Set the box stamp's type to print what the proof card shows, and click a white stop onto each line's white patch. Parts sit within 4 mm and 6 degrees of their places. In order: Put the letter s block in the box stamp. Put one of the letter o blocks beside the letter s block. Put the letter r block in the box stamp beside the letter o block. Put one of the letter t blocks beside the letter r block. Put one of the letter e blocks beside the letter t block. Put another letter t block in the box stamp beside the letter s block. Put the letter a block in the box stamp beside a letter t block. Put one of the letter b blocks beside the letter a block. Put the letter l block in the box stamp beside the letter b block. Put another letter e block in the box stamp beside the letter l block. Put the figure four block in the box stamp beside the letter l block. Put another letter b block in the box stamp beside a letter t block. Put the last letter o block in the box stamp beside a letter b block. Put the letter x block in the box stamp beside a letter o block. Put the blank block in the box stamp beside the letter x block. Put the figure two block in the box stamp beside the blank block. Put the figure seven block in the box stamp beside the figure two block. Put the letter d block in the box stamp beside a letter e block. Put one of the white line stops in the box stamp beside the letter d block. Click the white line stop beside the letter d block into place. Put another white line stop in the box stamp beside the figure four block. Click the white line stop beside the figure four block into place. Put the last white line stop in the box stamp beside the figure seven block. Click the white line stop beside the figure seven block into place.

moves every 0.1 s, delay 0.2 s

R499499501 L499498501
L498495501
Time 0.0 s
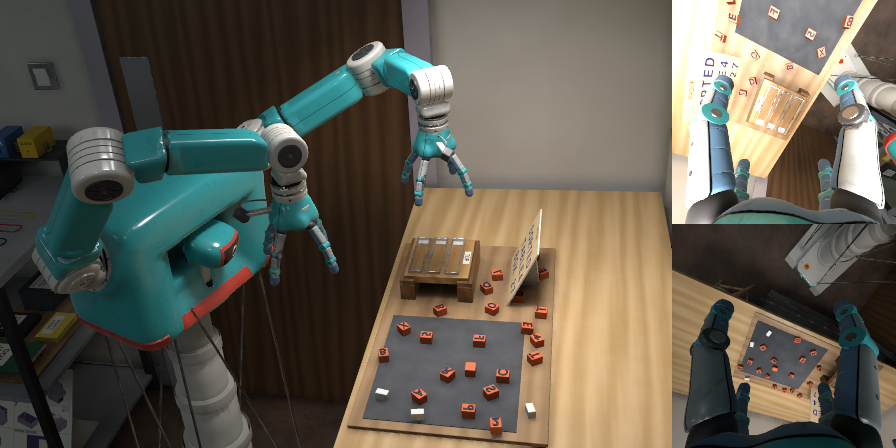C530 R462692560500600500556500583126t500427623i572500623m500572623r428500623e393629538 L529698625501600500444500417126t500573623i573500623m500427623r427500623e503656692

L495489503
R499498500 L491479505
L487470507
L483464509
L481461511
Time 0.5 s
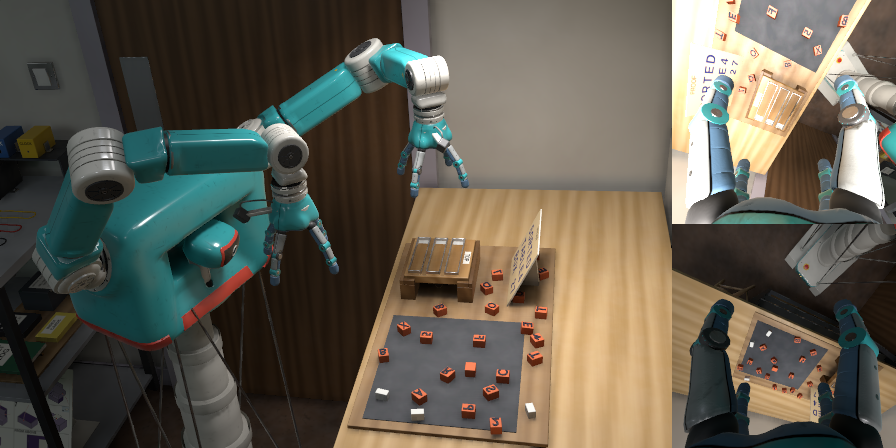C530 R462692560500600500556500583126t500427623i572500623m500572623r428500623e393629538 L527692627501600500444500417126t500573623i573500623m500427623r427500623e502655692

L480461512
L479464512e488484506
L482472509e487483506
L487480507e490487504
L493488504
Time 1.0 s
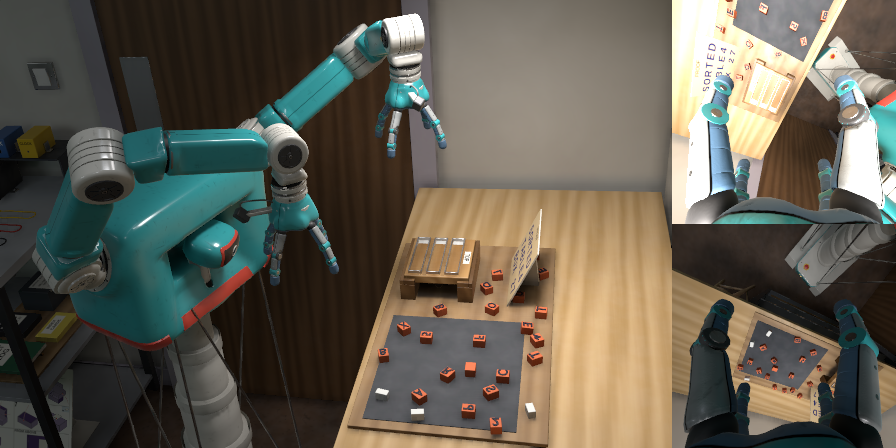C530 R461692560500600500556500583126t500427623i572500623m500572623r428500623e393629538 L516672633501600500444500417126t500573623i573500623m500427623r427500623e495645697

hold
L499499500
hold
L499499501
hold
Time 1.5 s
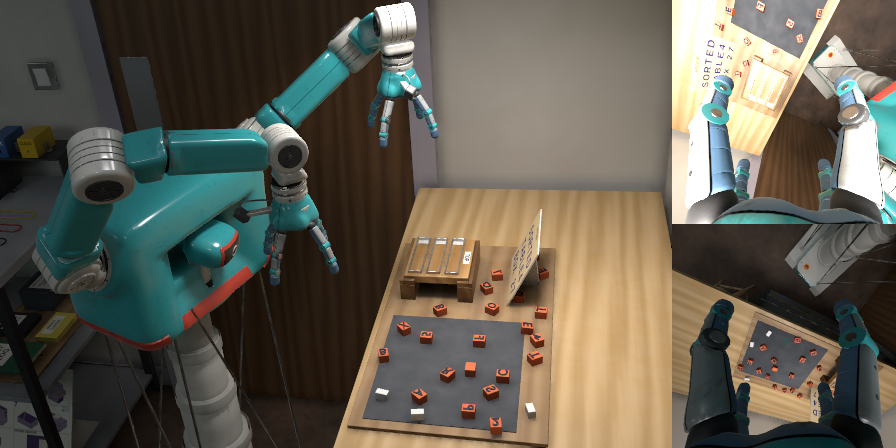C530 R462692560500600500556500583126t500427623i572500623m500572623r428500623e393629538 L515669634500600500444500417126t500573623i573500623m500427623r427500623e494644697

hold
R499498501 L499498501
hold
R498498501
L499498501
hold
B500500501
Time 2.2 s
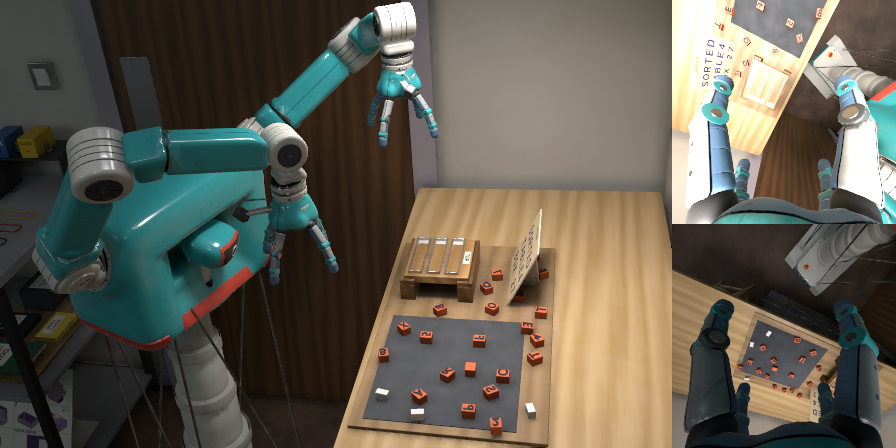C530 R461692560500600500556500583126t500427623i572500623m500572623r428500623e393629538 L514669634500600500444500417126t500573623i573500623m500427623r427500623e494644697

B500500506
B499500517
B498500530
R499498503 L498498503 B497501540
B496502548
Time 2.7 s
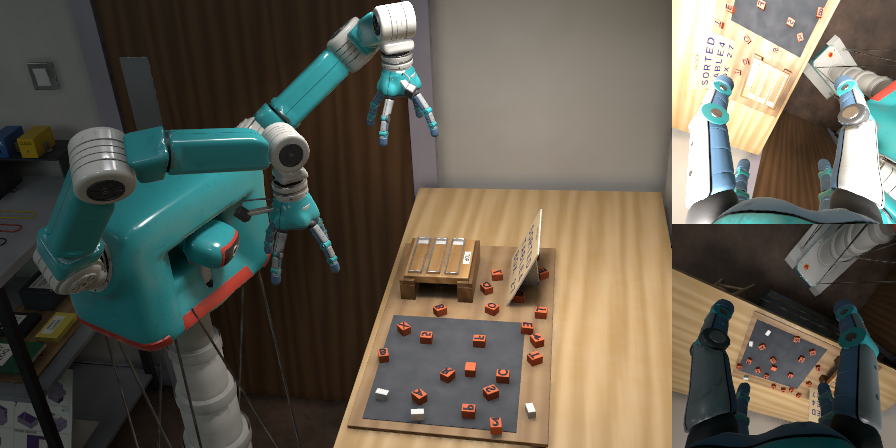C530 R463692561500600500554500584126t500427623i572500623m500572623r428500623e394629538 L514669636500600500445500416126t500573623i573500623m500427623r427500623e492644699

B496504557
B496505566
L500499501 B495507572
R500498501 B495509576
B494511580
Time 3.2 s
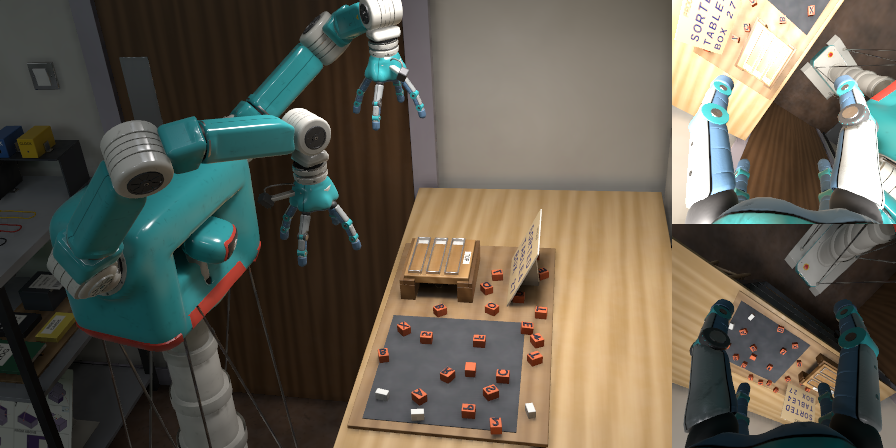C530 R471692576500600500538500592126t500427623i572500623m500572623r428500623e409629540 L508669660500600500462500408126t500573623i573500623m500427623r427500623e475644717

B494513582
L499499500 B494516583
B494518580
B494521575
B495523573
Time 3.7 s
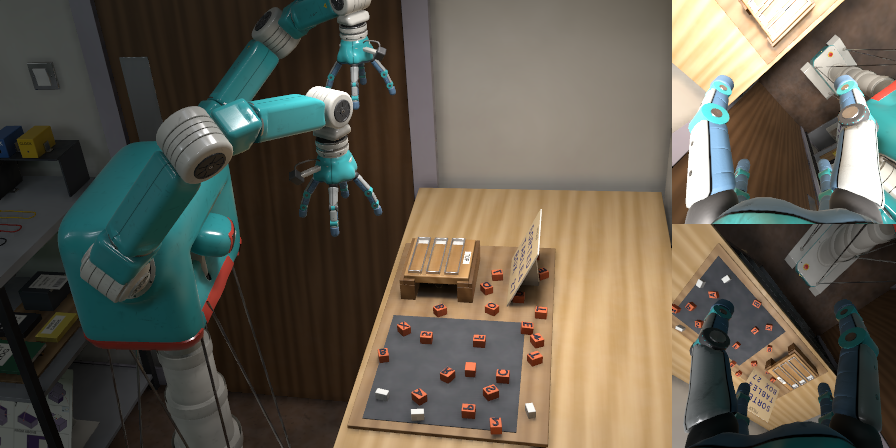C530 R481692603500600500509500600126t500427623i572500623m500572623r428500623e434629551 L491669694500600500491500400126t500573623i573500623m500427623r427500623e439644740

R499499500 B496525568
B498528559
B500529553
B502531541
B503532523
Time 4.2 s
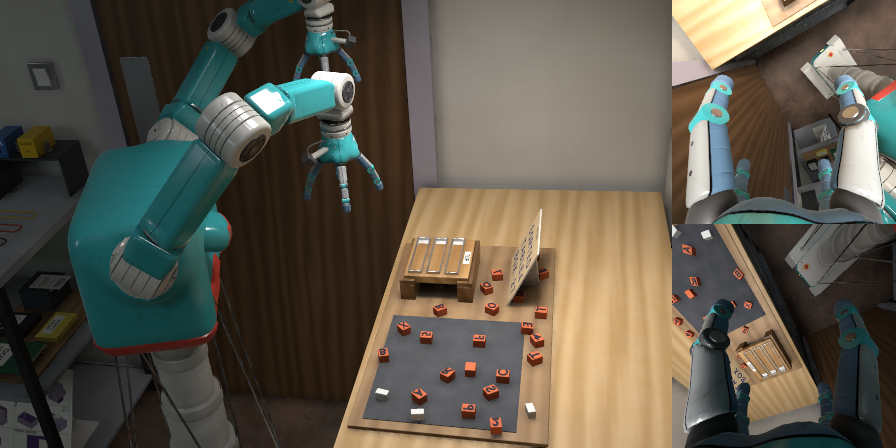C530 R482692621500600500489500599126t500427623i572500623m500572623r428500623e444629560 L474669712500600500511500401126t500573623i573500623m500427623r427500623e418644747

R501499499 L502499499 B504533508
R500499498 B507534508
B513535518
B520536522
B524536531
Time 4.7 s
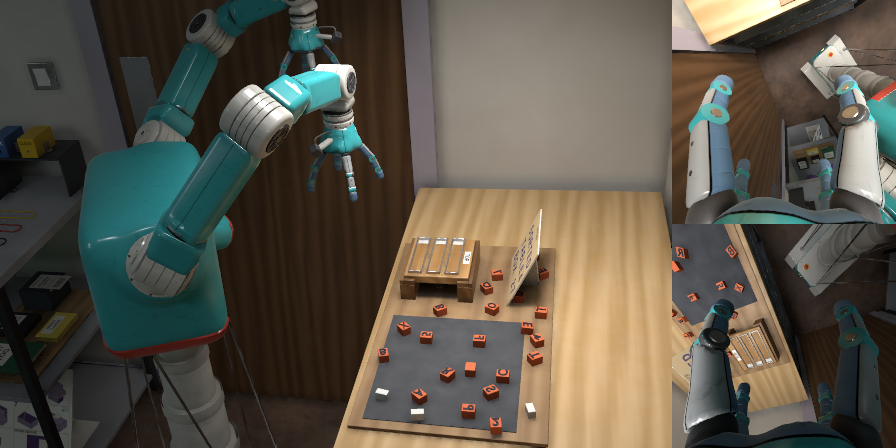C530 R483692633500600501476500597126t500427623i572500623m500572623r428500623e456629569 L463668723500600501524500403126t500573623i573500623m500427623r427500623e402644750

B528536542
B530537545
L499499501 B529539542
B527540537
B523542527
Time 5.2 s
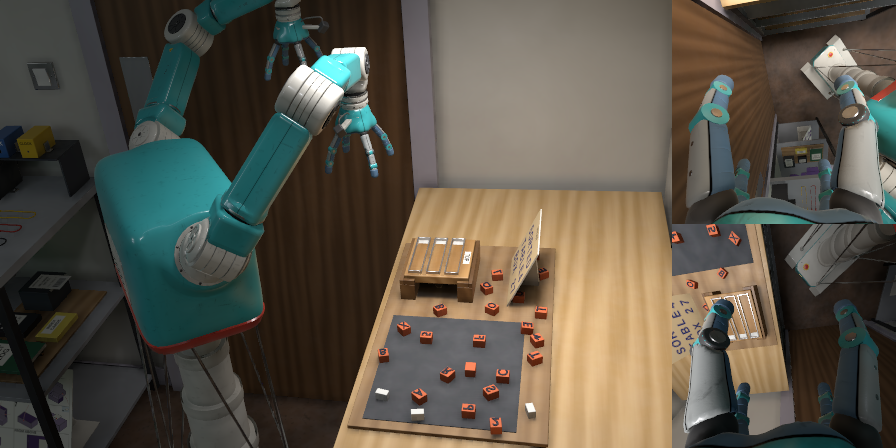C530 R492692655500600500458500591126t500427623i572500623m500572623r428500623e476629586 L456668739500600500542500409126t500573623i573500623m500427623r427500623e392644754

B518543512
B511544495
L499498498 B504545484
B501546482
B501544502
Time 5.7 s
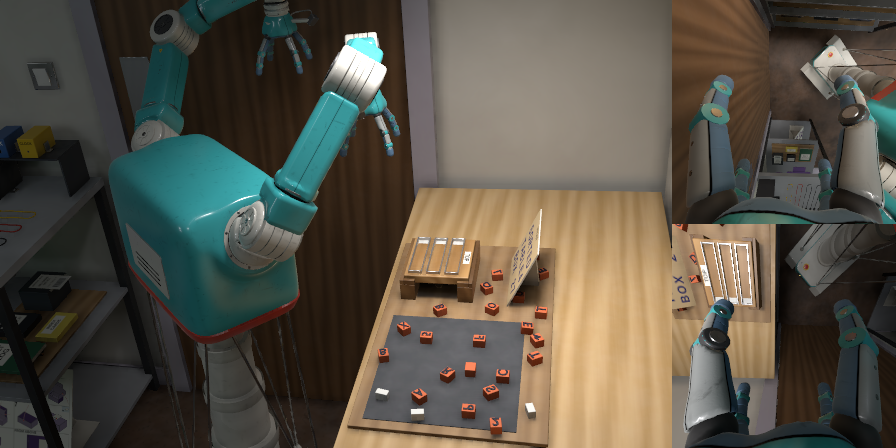C530 R498692675500600500445500583126t500427623i572500623m500572623r428500623e492629603 L449669753500600500555500417126t500573623i573500623m500427623r427500623e383644757

B502543513
B503544502
B503544498
B504545500
B505545501
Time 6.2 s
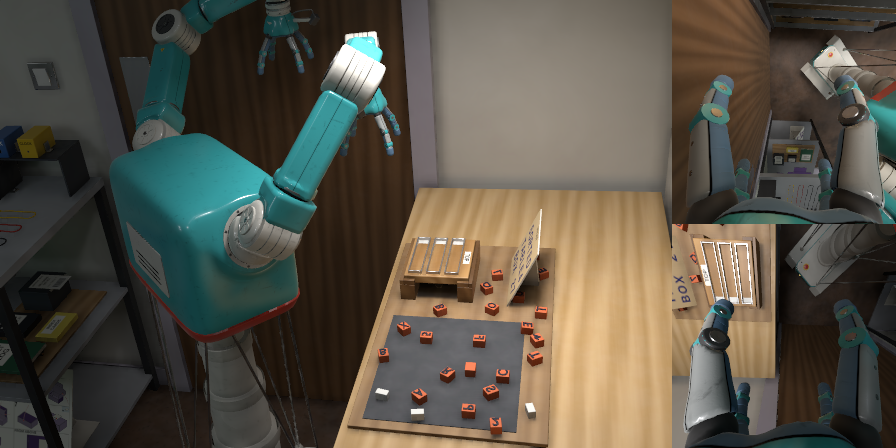C530 R498692676500600500445500583126t500427623i572500623m500572623r428500623e493629603 L450669754500600500555500416126t500573623i573500623m500427623r427500623e384644758

B506546496
B506546494
B506547494
B506548494
B506548495
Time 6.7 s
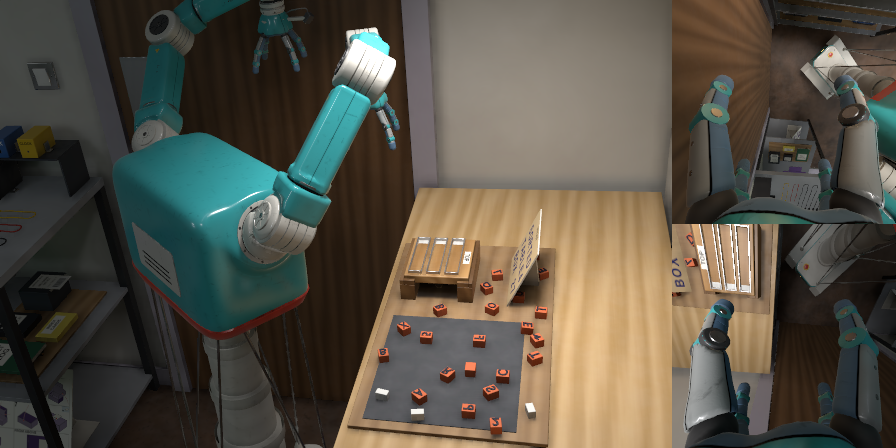C530 R499692683500600500439500579126t500427623i572500623m500572623r428500623e499629612 L446669757500600500561500420126t500573623i573500623m500427623r427500623e378644757

B507549496
B507549496
B506550496
B506551496
B507551496
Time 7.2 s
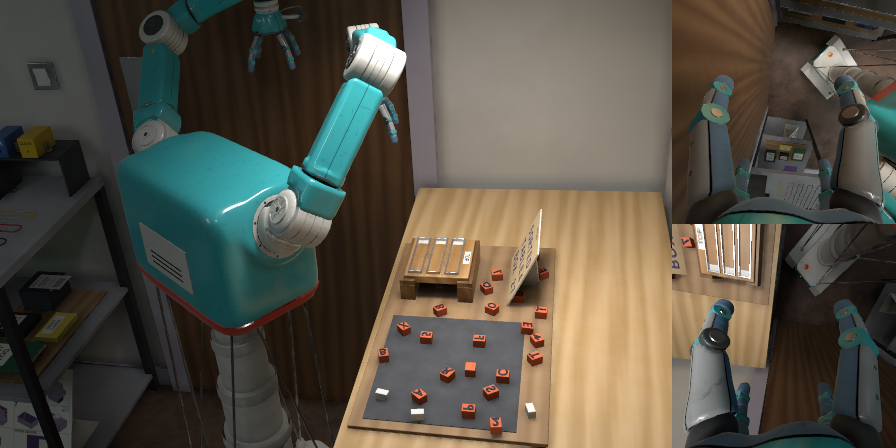C530 R499692691500600500434500575126t500427623i572500623m500572623r428500623e504629620 L441669761500600500565500424126t500573623i573500623m500427623r427500623e374644757

B507552496
B506553495
B506553495
B505554494
B505554493
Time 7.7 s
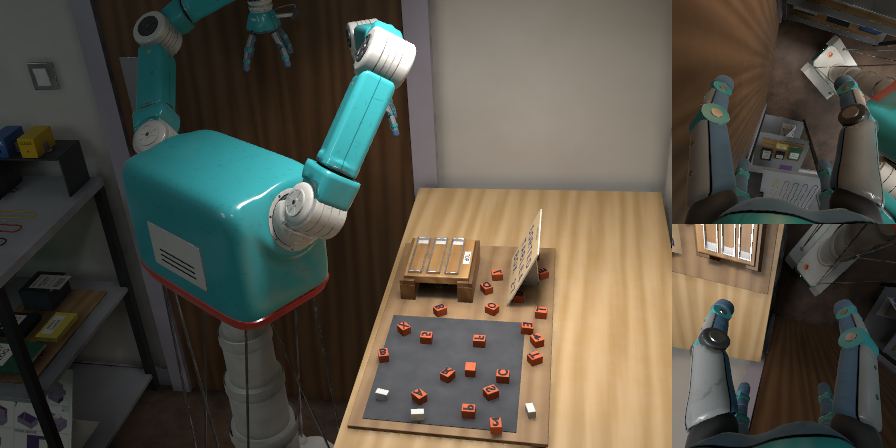C530 R500692699500600500430500571126t500427623i572500623m500572623r428500623e508629627 L438669765500600500570500428126t500573623i573500623m500427623r427500623e372644757

B504555492
B504556491
B503556491
B502557489
B501557489
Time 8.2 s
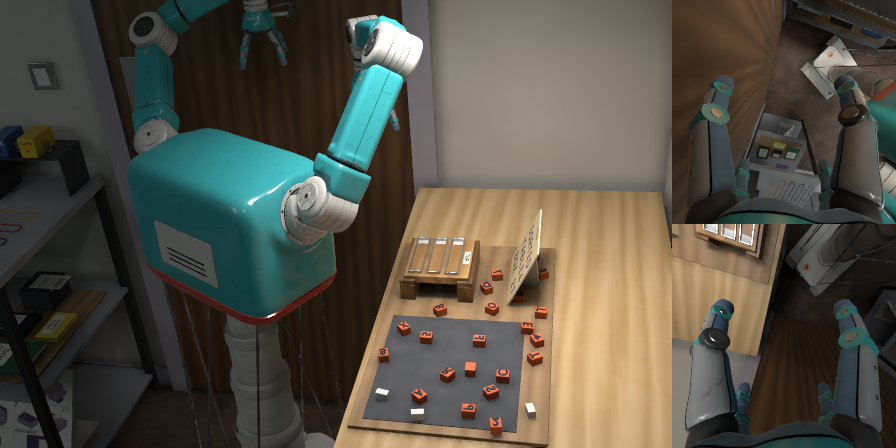C530 R500692705500600500426500568126t500427623i572500623m500572623r428500623e512629634 L434669769500600500573500432126t500573623i573500623m500427623r427500623e369644757

B501557491
B500557492
hold
B498557492
hold
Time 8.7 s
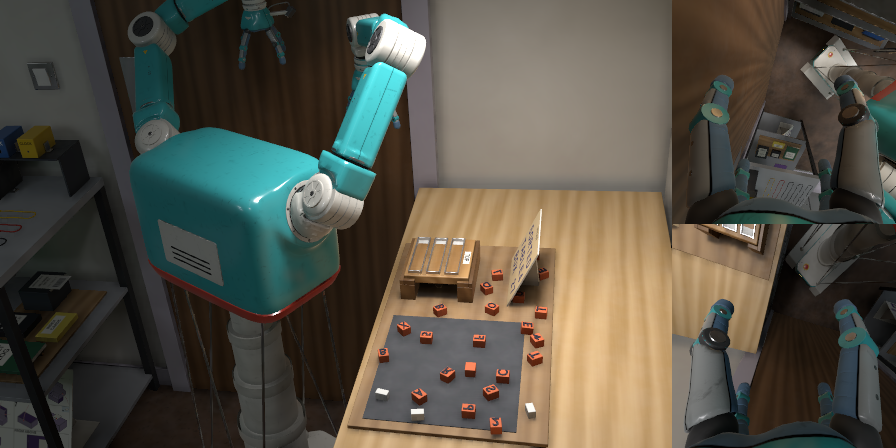C530 R501692707500600500426500568126t500427623i572500623m500572623r428500623e513629634 L435669770500600500573500432126t500573623i573500623m500427623r427500623e371644759

B498555510
B499556511
L498499500 B501557501
B502558488
B501558486
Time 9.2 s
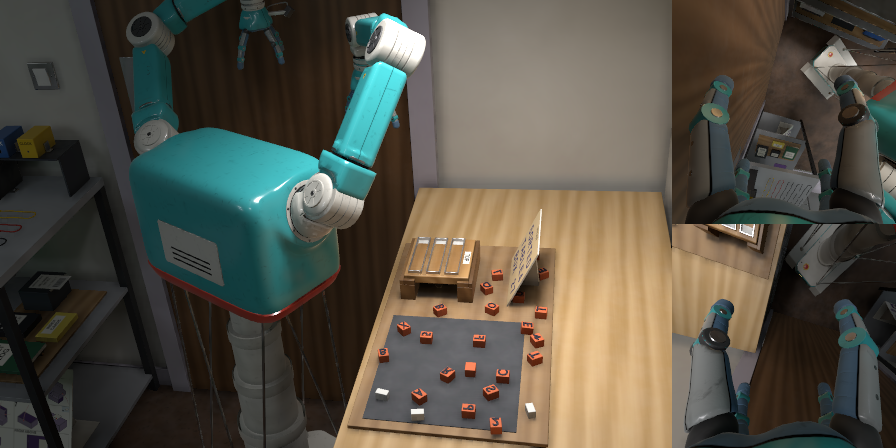C530 R499692709500600500424500565126t500427623i572500623m500572623r428500623e514629639 L431668770500600501576500435126t500573623i573500623m500427623r427500623e367644757

B501558487
B501558494
B501558493
B501559488
B500559488
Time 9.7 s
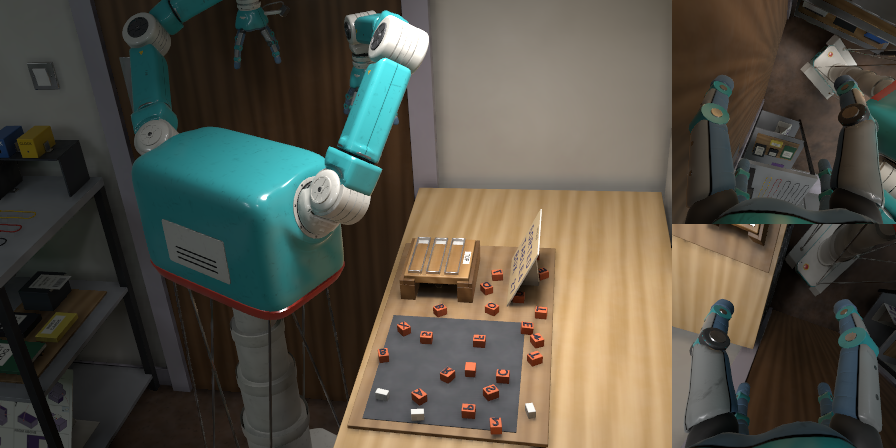C530 R499692713500600500422500563126t500427623i572500623m500572623r428500623e516629644 L429668772500600500578500437126t500573623i573500623m500427623r427500623e365644757

L499498498 B499559489
B499559492
B498559498
hold
hold
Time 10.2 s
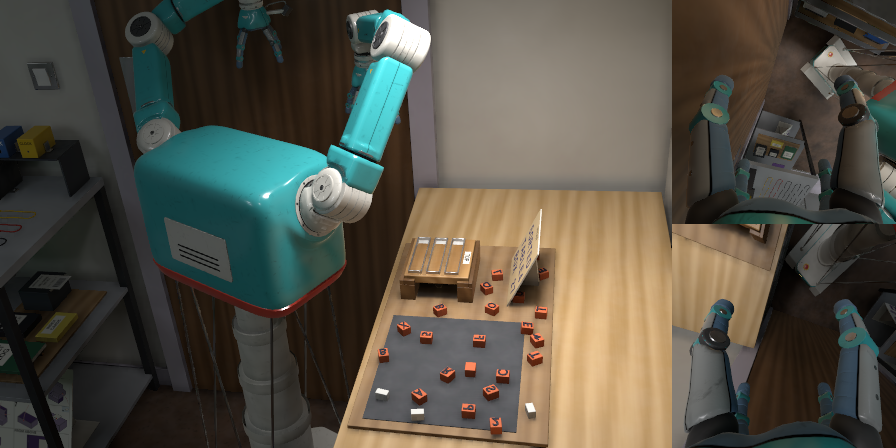C530 R500692714500600500422500563126t500427623i572500623m500572623r428500623e516629643 L431669773500600500577500437126t500573623i573500623m500427623r427500623e367644759

B499501497
B495503487
B492504482
hold
hold
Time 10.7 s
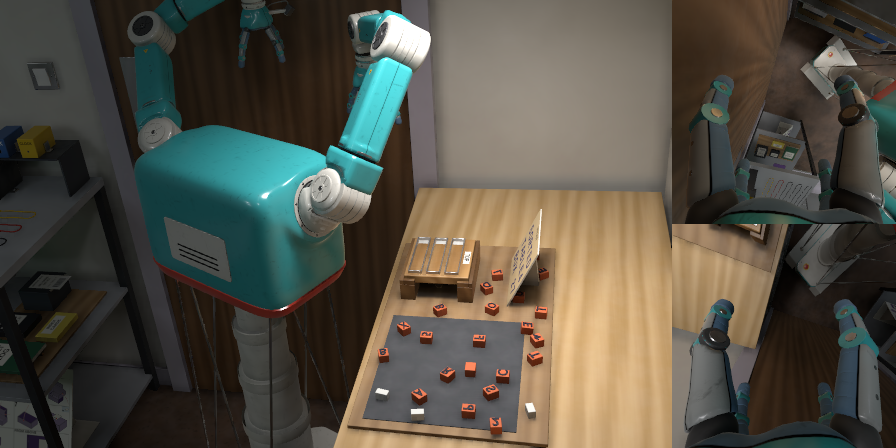C530 R501692713500600500424500564126t500427623i572500623m500572623r428500623e516629642 L433669774500600500576500435126t500573623i573500623m500427623r427500623e368644760

hold
hold
hold
hold
hold
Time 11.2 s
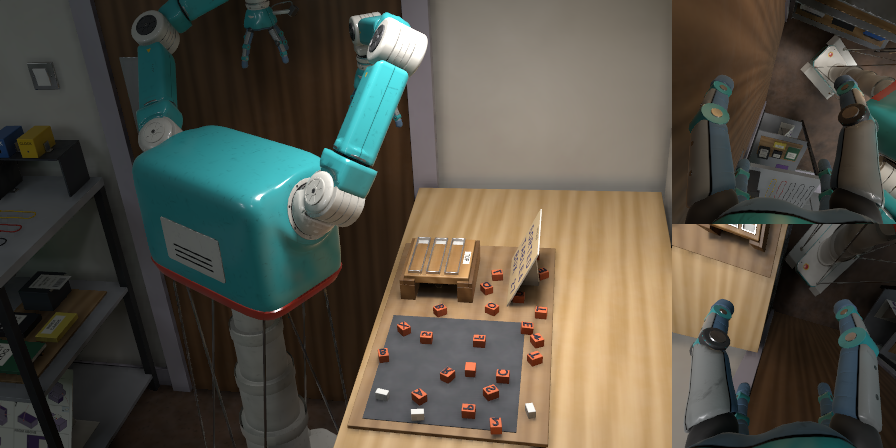C530 R501692710500600500426500567126t500427623i572500623m500572623r428500623e514629638 L435669773500600500574500433126t500573623i573500623m500427623r427500623e370644760

hold
hold
B500500500
hold
hold
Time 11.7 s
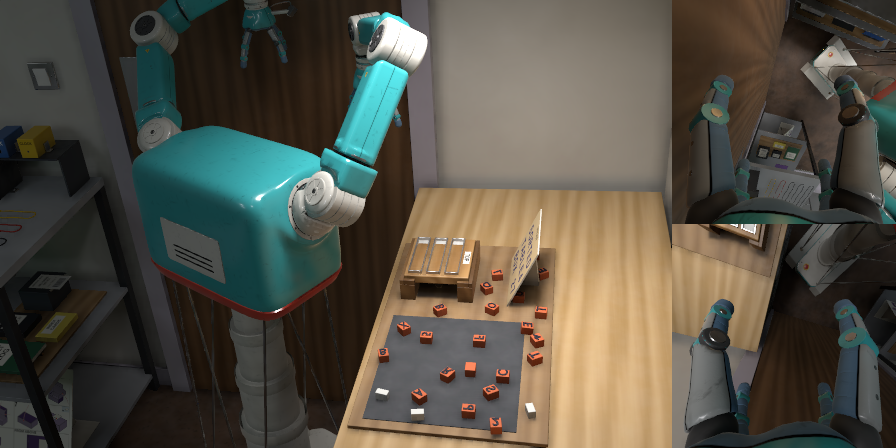C530 R501692710500600500425500567126t500427623i572500623m500572623r428500623e514629639 L435669772500600500574500433126t500573623i573500623m500427623r427500623e369644760

hold
hold
R511502489500495500500
R524505479500490500500
R535509470500486501500
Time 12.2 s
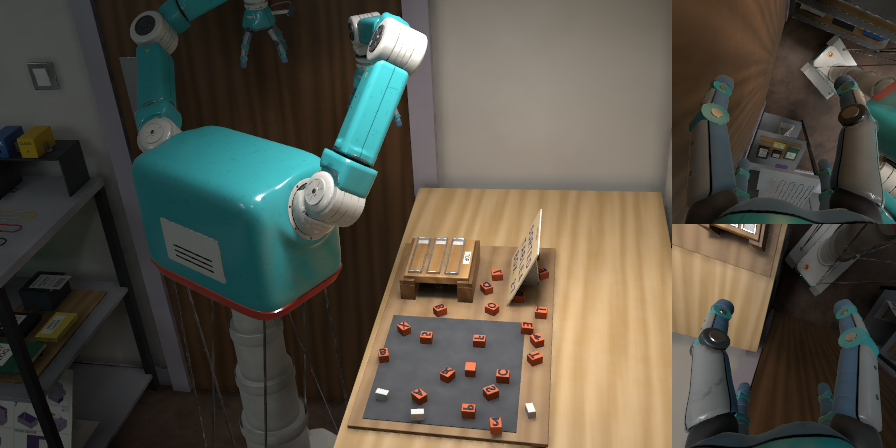C530 R501692709500600500425500566126t500427623i572500623m500572623r428500623e516629637 L434669772500600500574500433126t500573623i573500623m500427623r427500623e369644760

R542511464500482501500
R547513460501477500500
R550514457501474500500
R552515455500471501500
R552515455500469501500e526523454
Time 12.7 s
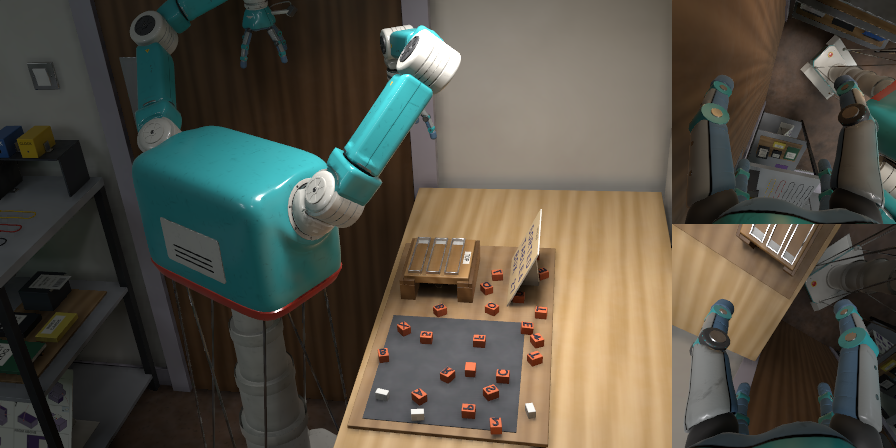C530 R523699690499600501407499536126t500427623i572500623m500572623r428500623e533636615 L434669772500600500574500433126t500573623i573500623m500427623r427500623e369644760

R552515456501467500500e520524454
R551514456501466500500e516526456
R552515456500465500500e512527460
R552515456501464500500e508525463
R552516456501465500500e505523466
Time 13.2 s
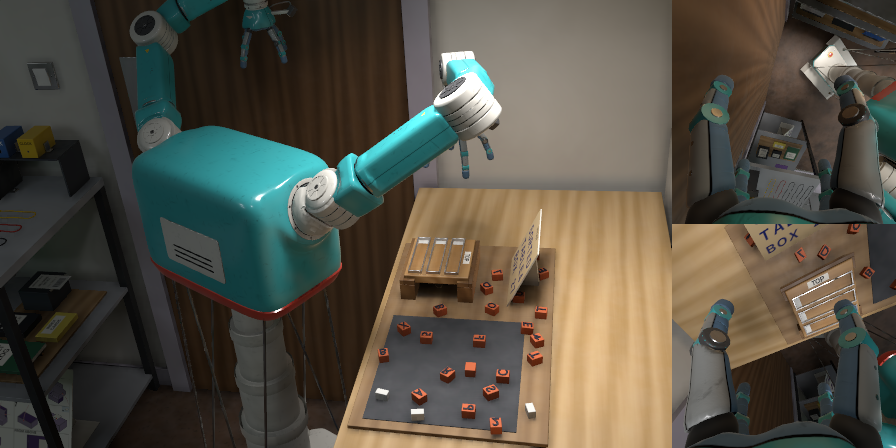C530 R548707667497600501401498483126t500427623i572500623m500572623r428500623e542647595 L434669772500600500574500433126t500573623i573500623m500427623r427500623e369644760

R552517456501466499500e503521473
R551517456501467499500e501519477
R550517456501469500500e500516481
R549518457501471499500e501513488
R546519459501474499500
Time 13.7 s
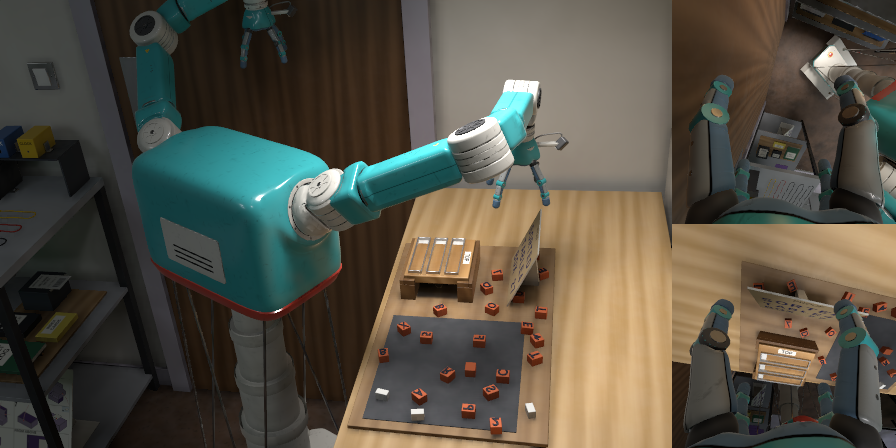C530 R579718639496600501435499424126t500427623i572500623m500572623r428500623e544661576 L434669772500600500574500433126t500573623i573500623m500427623r427500623e369644760

R540518464500478498500
R534517470500482498500
R522515478500488498500
R512512487500492497500
R504506493
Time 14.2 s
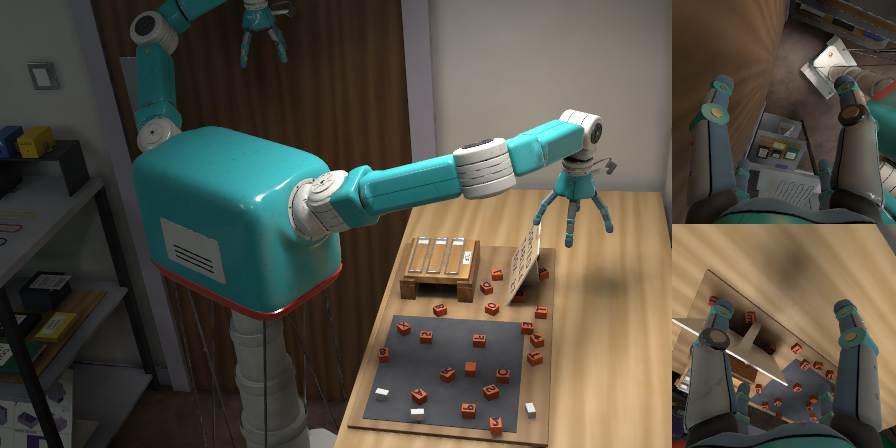C530 R599727620497600501469500405126t500427623i572500623m500572623r428500623e545665574 L434669772500600500574500433126t500573623i573500623m500427623r427500623e369644760

hold
R499499500
hold
hold
Rt500494497i506500497m500506497r494500497
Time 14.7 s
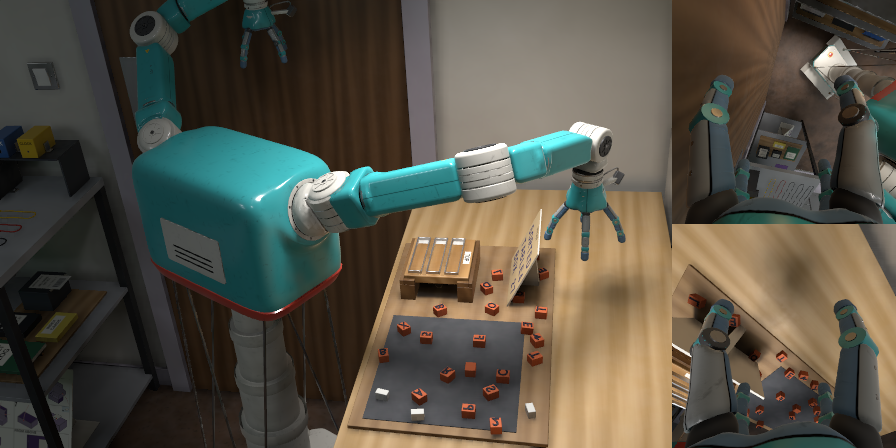C530 R603731616500600500476500403126t500427623i572500623m500572623r428500623e545667573 L434669772500600500574500433126t500573623i573500623m500427623r427500623e369644760

Rt500483491i517500491m500517491r483500491
Rt500474482i527500482m500527482r473500482
Rt500474479i527500478m500527478r473500478
Rt500483484
hold
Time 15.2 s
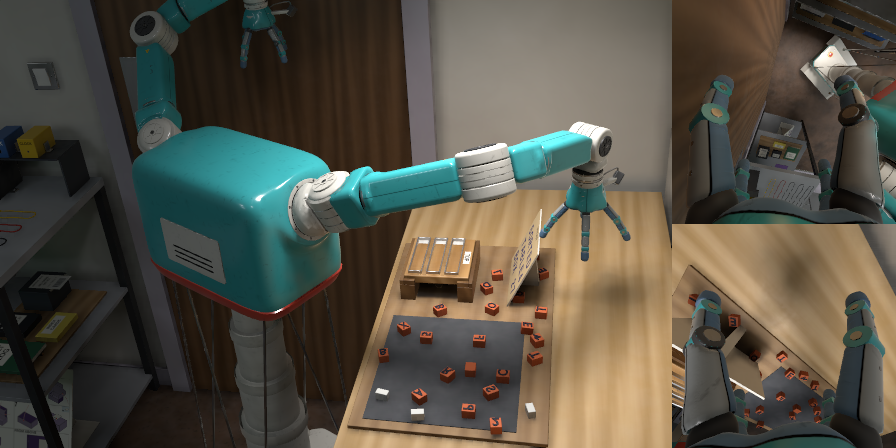C530 R603731616500600500476500403126t500407612i592500613m500592613r408500613e545667573 L434669772500600500574500433126t500573623i573500623m500427623r427500623e369644760

Ri505500494m500505494r495500494
hold
R502500499500500501500
R513505497500500503500
R524513494501500505500
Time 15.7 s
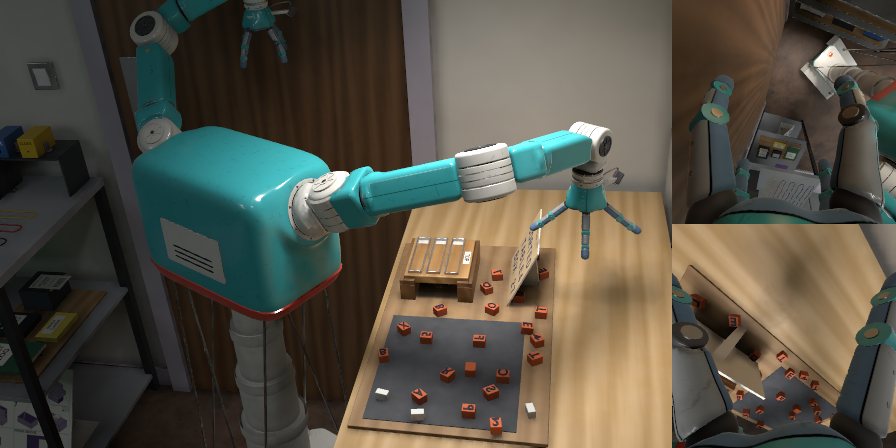C530 R603731616500600500476500403126t500396600i602500602m500602602r398500602e545667573 L434669772500600500574500433126t500573623i573500623m500427623r427500623e369644760

R525523494501500506500
R518532496501500504500
R502539499500500500500
R487543501500500497500e501506495
R476543503499500496500
